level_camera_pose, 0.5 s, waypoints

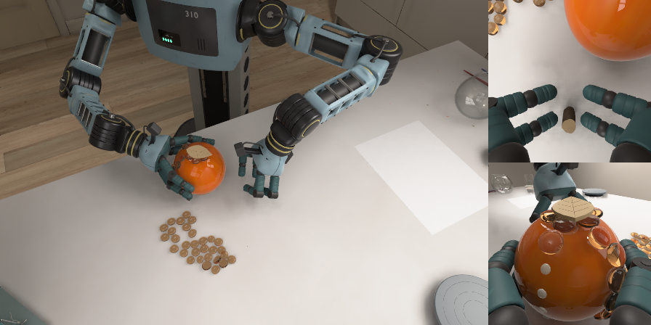R -102 667 506, 93 25 -27, -27 0 -96, 112, tips 19 -67 130, 19 68 130, -19 66 130, -19 -67 130. L 11 700 482, -44 89 -12, -27 0 96, 25, tips 18 21 110, 19 -21 109, -19 -21 110, -19 21 109. Camera 719, 0 79 62, 100 0 0
R474667377593525473473500404112t500500500i500500500m500500500r500500500 L503675370456589488473500596025t500500500i500500500m500500500r500500500

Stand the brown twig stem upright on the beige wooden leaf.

R475667377593525473472500404104t500503502i500495502m500492503r500511504 L503675370456589488473500596008t500490500i500509500m500509500r500491500
